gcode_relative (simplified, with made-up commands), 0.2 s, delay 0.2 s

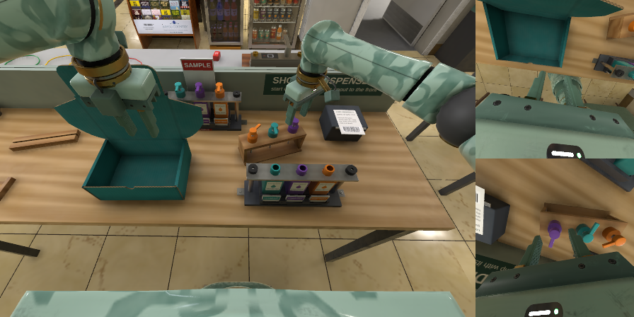R 587 -176 938, 1 1 -100, -61 80 0, 52. L 417 192 1060, 0 0 -100, -9 -100 0, 36. Base. Head 0 55. Camera 142 0 1353, 57 0 -82, 0 -100 0

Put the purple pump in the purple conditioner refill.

T1 G91 G1 X0.5 Y0.1 Z-12.0
